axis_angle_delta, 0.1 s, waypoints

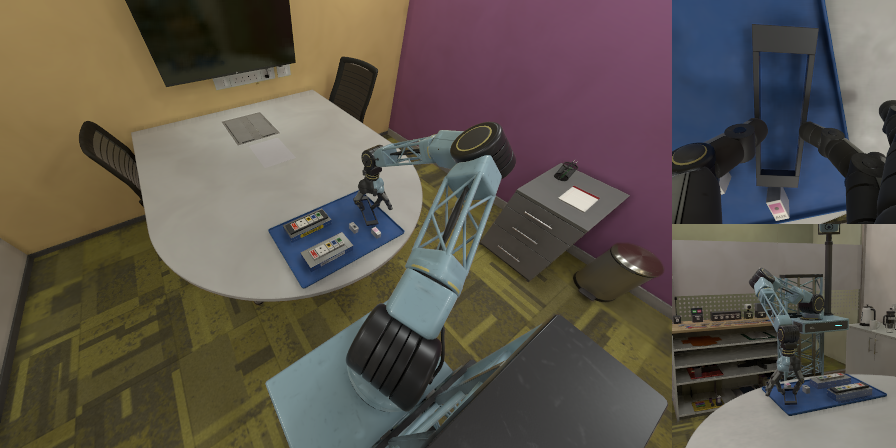R 660 -446 803, 0 0 -100, -36 -93 0, 32, tips 0 -29 176, 30 102 173, 0 26 179, -30 104 172. Camera 7 160 1655, 56 -36 -75, -54 -84 0

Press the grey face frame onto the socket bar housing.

position: -0.6 1.9 3.2; rotation: 0.00 0.00 1.00 6.0; gripper: 1.8; thumb: 0.0 3.5 -1.5; index: 0.0 -0.6 0.3; middle: 0.0 -4.7 -2.6; ring: 0.0 -0.5 0.2
